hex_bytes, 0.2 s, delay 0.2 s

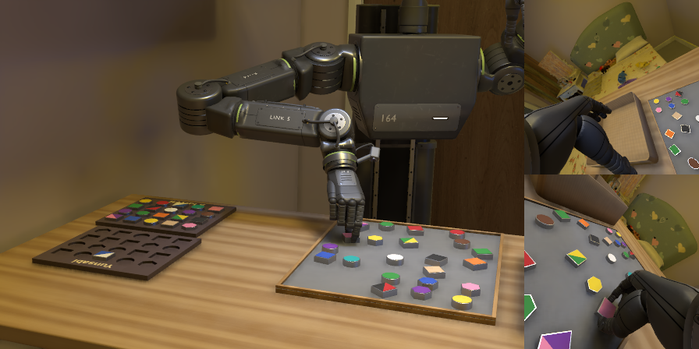R 167 392 1213, 0 100 0, 12 0 -99, 15, tips 13 20 104, 13 59 105, 6 36 62, -8 34 55, -18 33 50. L 423 42 1145, 0 100 0, -5 0 100, 81, tips 13 10 103, 18 -89 104, 3 -90 105, -11 -90 102, -24 -88 86. Base. Camera 415, 0 23 97, 100 -1 0

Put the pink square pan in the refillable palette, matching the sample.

800800800800800800FFF80180E8008008008008018017E38008007F080B8017EE800800800800800800000800800800800800800800800800800800800800800800800800800
